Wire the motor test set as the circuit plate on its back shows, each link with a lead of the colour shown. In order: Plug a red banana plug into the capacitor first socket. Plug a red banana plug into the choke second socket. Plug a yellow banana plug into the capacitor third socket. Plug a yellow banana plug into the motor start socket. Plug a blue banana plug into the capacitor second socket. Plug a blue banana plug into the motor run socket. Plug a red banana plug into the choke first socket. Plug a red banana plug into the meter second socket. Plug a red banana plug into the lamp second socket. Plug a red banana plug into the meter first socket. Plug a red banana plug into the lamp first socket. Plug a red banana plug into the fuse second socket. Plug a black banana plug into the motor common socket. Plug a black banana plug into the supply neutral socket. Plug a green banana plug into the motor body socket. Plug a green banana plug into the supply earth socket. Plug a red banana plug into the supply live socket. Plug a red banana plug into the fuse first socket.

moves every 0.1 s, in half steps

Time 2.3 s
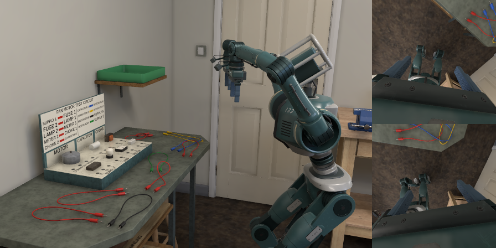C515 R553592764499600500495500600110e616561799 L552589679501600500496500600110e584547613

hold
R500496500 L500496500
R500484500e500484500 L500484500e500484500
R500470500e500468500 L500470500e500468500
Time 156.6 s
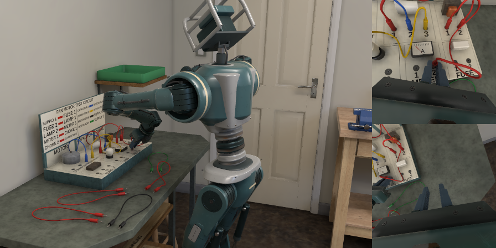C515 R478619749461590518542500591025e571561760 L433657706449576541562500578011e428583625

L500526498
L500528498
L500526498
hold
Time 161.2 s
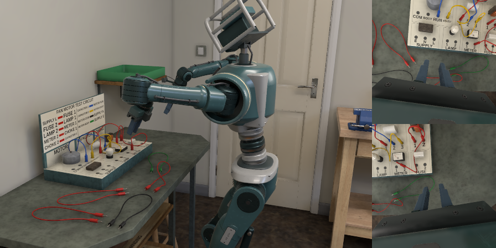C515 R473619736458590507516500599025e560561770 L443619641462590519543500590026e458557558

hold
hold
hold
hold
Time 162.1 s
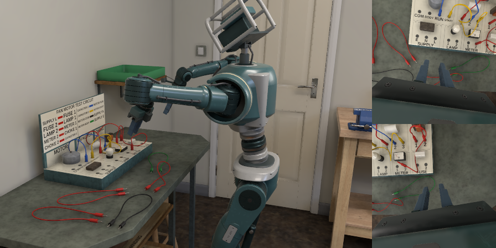C515 R472619735458590507516500599025e559561770 L443620641462591518544501590028e460557557

L530540485470522503500
L541556481458532503500
L550566477451540501500
L552566474446542498500
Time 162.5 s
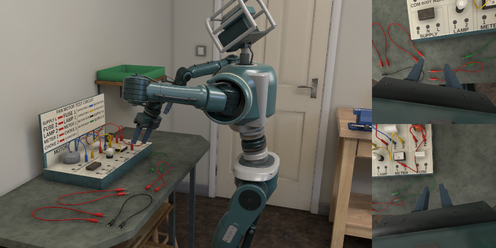C515 R472619735458590507516500599025e559561770 L451630637462593501562525574050e457558566

L551562472446544496500e484504577
L548554475445544492500e487504581
L542544478446542489500e493506581
L540536479446540485500
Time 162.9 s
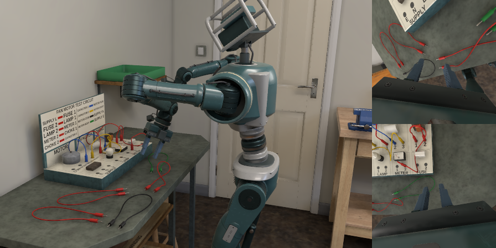C515 R472619735458590507516500599025e559561770 L461642632463590476582544537050e455559582

L535526480447540481500
L531516483448540479500
L527512484448538477500
L526512486449536474500
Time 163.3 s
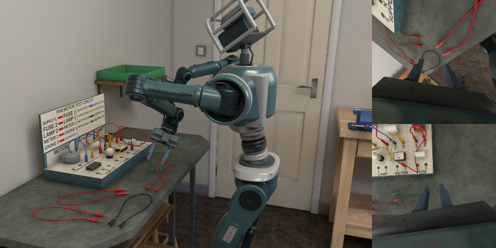C515 R472619735458590507516500599025e559561770 L468646628465581454593537494050e455562597

L520520487451532474500
L516528488455530473500
L512540491462526476500
L509546494469520478500
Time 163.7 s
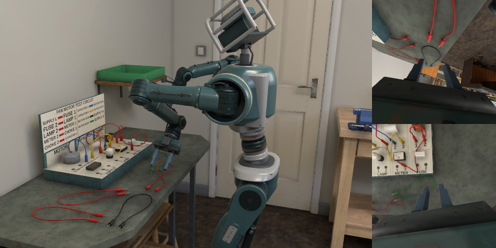C515 R472619735458590507516500599025e559561770 L471652625467570436593512465050e458569608

L505540497476514485500
L502528498486508491500
L500514498495504495500
hold
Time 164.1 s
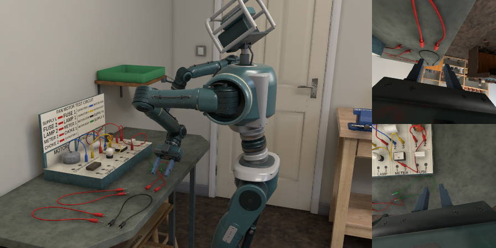C515 R472619735458590507516500599025e559561770 L472658625468564430591500458050e459575613

hold
hold
L497506497500500500472
L496514491
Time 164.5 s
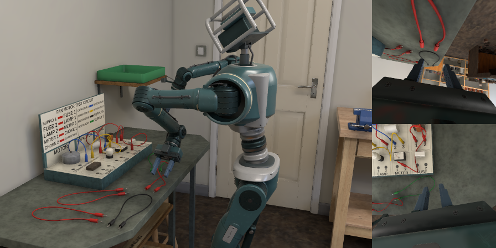C515 R472619735458590507516500599025e559561770 L472659624468564431591500458045e459576612

L492528483500502500500
L491538479
L492546481e502520498
L493546485
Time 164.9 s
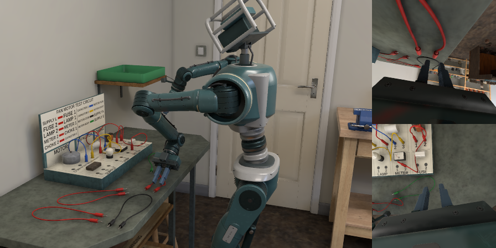C515 R472619735458590507516500599025e559561770 L470667620467564431590500457022e459579611

L496538493500502500500
L499528496
L500516500
L500510500
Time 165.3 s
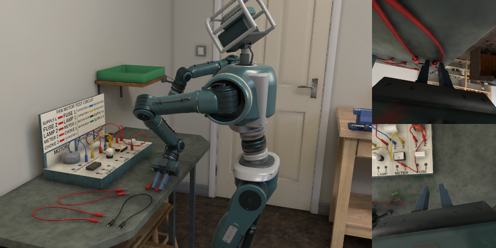C515 R472619735458590507516500599025e559561770 L470672619467564431590500456022e460583612

hold
hold
R500500500500500500540
R500500500500500500540
R500500500500500500540
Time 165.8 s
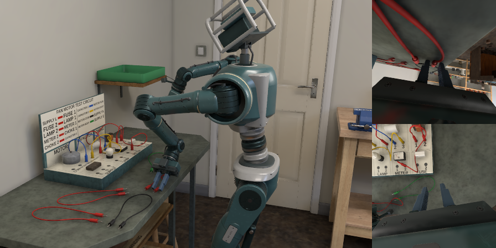C515 R472619735458590507516500599035e559561770 L470672619467564431590499456022e460584612

R498500500500500500540
R498500500500500500540
R500500498500500500537
R500500498
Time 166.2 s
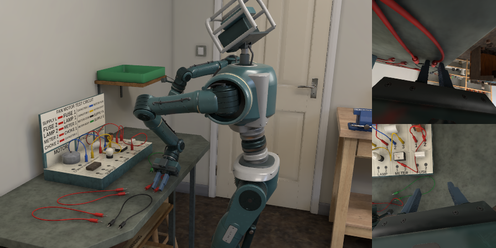C515 R472619735458590507516500599071e559561770 L470672619467564431590499456022e460584612

hold
hold
hold
L500502500502500502478
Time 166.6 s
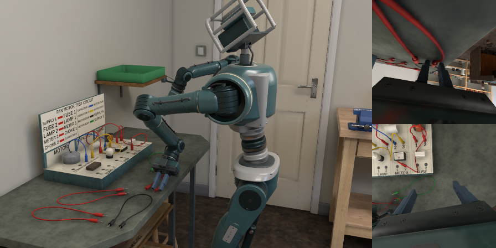C515 R472619735458590507516500599090e559561770 L470672619467564431590499456022e460584612

hold
hold
hold
R499502496 L496498501
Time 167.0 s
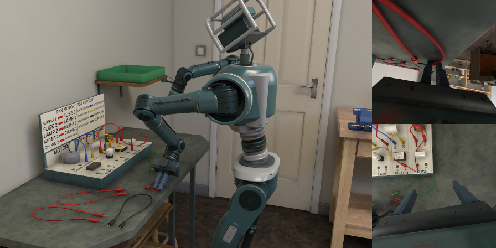C515 R472619735458590507516500599090e559561770 L470672619467564431590500456011e460584612

R499504484500498500500 L496488501502500502500
R497508470500496500500 L498466500507498505500
R498512455500496502500 L498442502512494508500
R498514443499494504500 L498424500518490508500
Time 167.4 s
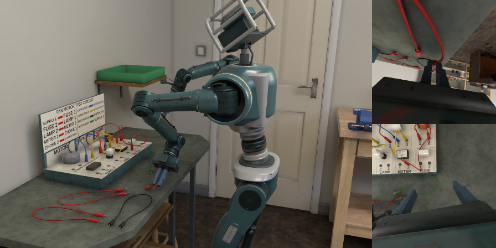C515 R472621730457590506514500599090e556561770 L470665620466567434591505458011e458578609

R497518431498492502500 L498414502525486509500
R496520425498492502500e448494487 L497406503533482509500e484416436
R496522419499492504500e441494484 L495400503539476508500e489412414
R496520419499490504500 L493398504542472505500e498416400
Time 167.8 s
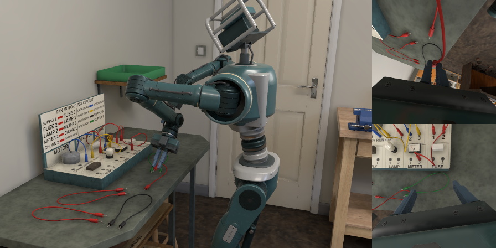C515 R471625714454589503508501600090e545561767 L469646620469579446594519473011e455561595

R496520419499490504500 L493398504544470503500e509426392
R496520419499492504500 L493394506545466500500
R496520417501492504500 L493392506545464498500
R496522419501492504500 L491396504543466501500
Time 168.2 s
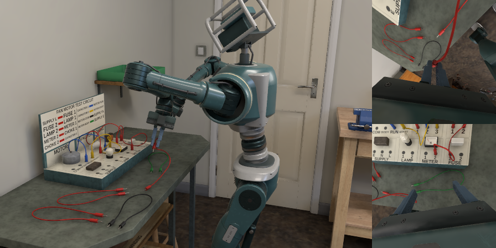C515 R470629697452588500502501600090e531562762 L467624622479592468597523504011e458547571

R496522419499490504500 L487396505540468504500
R496522419499490504500e434514453 L482396502535470509500e540466423
R496520419499492504500e433514447 L473398500533470517500e542466438
R496520419499492504500e437518444 L465402498529474528500e538468451
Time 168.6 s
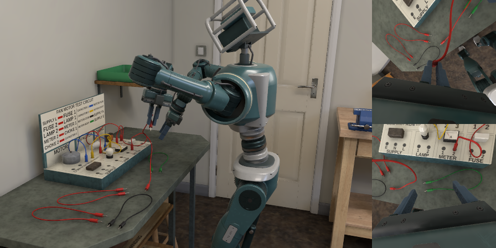C515 R469633680449586497496501600090e516566752 L463602622477597489591525532011e467540554

R496520419499490504500e442522439 L456402495524476542500e534470460
R497522421501490506500 L451406492519480549500e533472472
R497522421501492506500 L451410492517482549500e530474477
R496522419499492504500 L457414493516486544500e527476482
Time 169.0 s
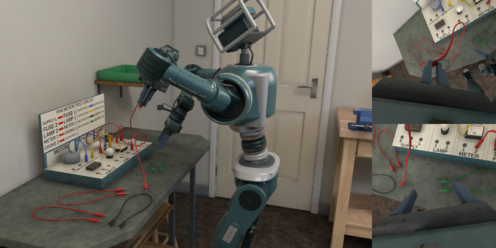C515 R469638663446584494489501599090e504571738 L453581621448585499573546550011e474534547

R496520419499492504500 L470424494511492532500
R497520421501492506500 L483432496506496519500
R497520423501492504500 L491440498502498510500
R497518429499492504500e476516438 L498444500
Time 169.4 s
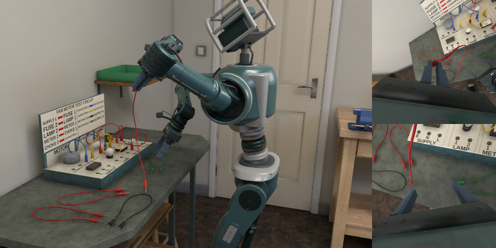C515 R468642648444583491484500599090e496577723 L449568620435576501563553556011e477531545

R497514439499492504500 L500448502
R497512451499494504500 L500458500
R499510466 L500472500
R500506480500498502500 L500486500
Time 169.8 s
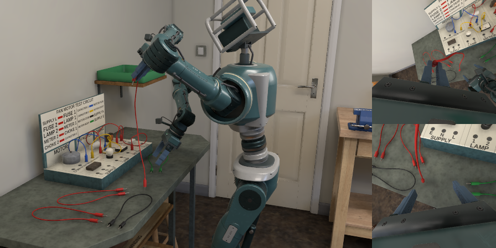C515 R467645635443581488480500598090e493580714 L449558620434575501563554556011e479528546

L500494500
hold
hold
R500500500
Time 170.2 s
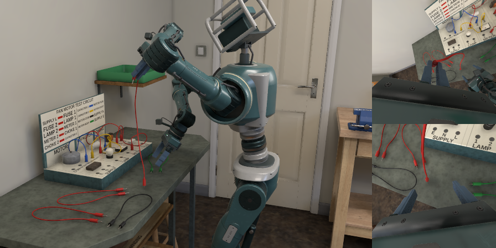C515 R467645634442581488479500598090e493580713 L449557620434575501563554556011e479528546

hold
hold
hold
hold
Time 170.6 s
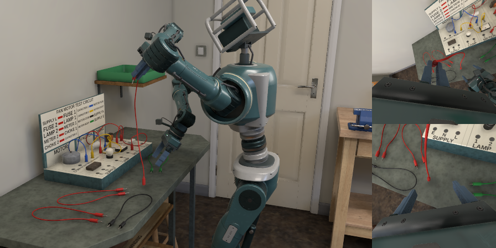C515 R467645634442581488479500598090e493580713 L449557620434575501563554556011e479528546

hold
hold
hold
hold
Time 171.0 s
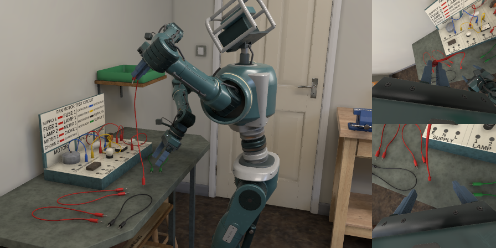C515 R467645634442581488479500598090e493580713 L449557620434575501563554556011e479528546

hold
R497508497498504498460
R496518493494510499500
R495536485489518498500
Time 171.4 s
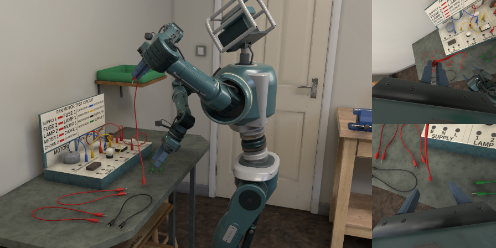C515 R467648633442581488484503599070e493582712 L449557620434575501563554556011e479528546

R491550479485524497500
R489560476481528496500e508556474
R487560476481530496500e510552473
R484552481485526497500
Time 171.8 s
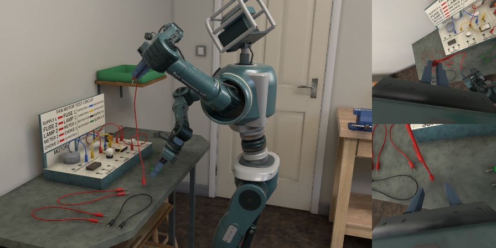C515 R464660628442581490505516599050e495593707 L449557620434575501563554556011e479528546

R482540485489518498484
R478526493494510499500
R475514497496504499500
R473508500
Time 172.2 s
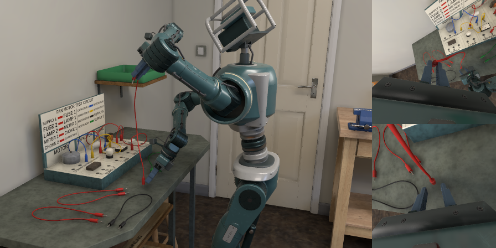C515 R459665627443581490512520597034e496598704 L449557620434575501563554556011e479528546

R478506501
R484504501
R490502500
hold
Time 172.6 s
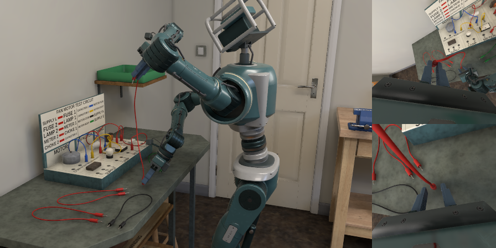C515 R456666627443581490511520597034e496599704 L449557620434575501563554556011e479528546

R498500500
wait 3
R498500502500500500466
hold
hold
